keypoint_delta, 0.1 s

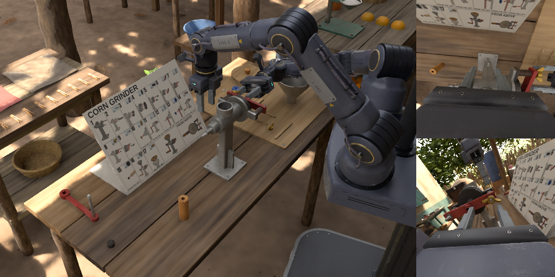R 109 856 1252, -63 -1 -78, -73 35 59, 52. L -12 812 1144, 0 100 0, 62 0 79, 43. Base. Camera 1856, 0 64 77, 100 1 0

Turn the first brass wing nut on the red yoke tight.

R517490488 L500500500 B500500500
